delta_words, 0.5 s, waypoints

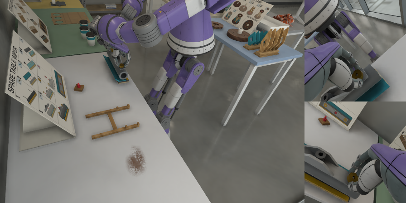R -174 555 1068, 1 100 -1, -91 1 -41, 18, tips 14 29 124, 25 61 126, 6 62 124, -10 43 56. L -100 555 905, 0 100 1, -97 0 -26, 18, tips 16 -31 124, 24 -66 125, 6 -63 124, -10 -43 56. Base. Camera 1428, 8 66 75, 99 -11 0

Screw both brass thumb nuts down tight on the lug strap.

R left 1 up 1 cw 10 tipleft 1 close 15t505515496i498491497m500495498r500500500 L up 1 near 1 cw 9 close 15t497487496i499508497m500504499r500501501 B500500500
